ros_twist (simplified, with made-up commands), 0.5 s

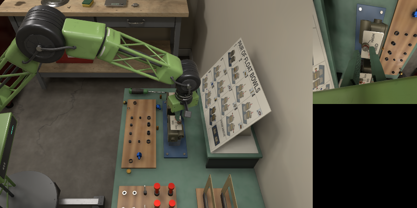R 973 -101 1042, -1 2 -100, -98 -18 1, 21. Base. Camera 740 -722 1866, 14 65 -75, 98 -20 1

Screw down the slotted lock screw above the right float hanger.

twist: {linear: {x: -0.002, y: 0.002, z: -0.039}, angular: {x: -0.02, y: -0.02, z: -0.23}}
gripper: {position: 0.021}
cmd_vel: {linear: {x: 0.000, y: 0.000}, angular: {z: 0.000}}
